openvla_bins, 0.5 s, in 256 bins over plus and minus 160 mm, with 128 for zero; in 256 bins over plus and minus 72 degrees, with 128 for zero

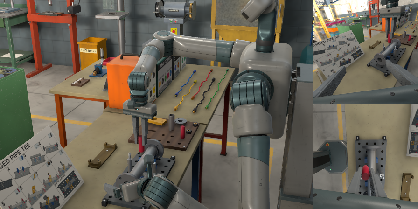R -64 148 1604, 2 92 39, -89 -17 43, 23. L -97 252 1286, -41 7 91, 89 -19 42, 128. Base. Camera 986, -1 -92 -38

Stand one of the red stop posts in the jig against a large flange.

102 196 88 128 117 123 26 128 128 128 128 128 128 255 128 128 128
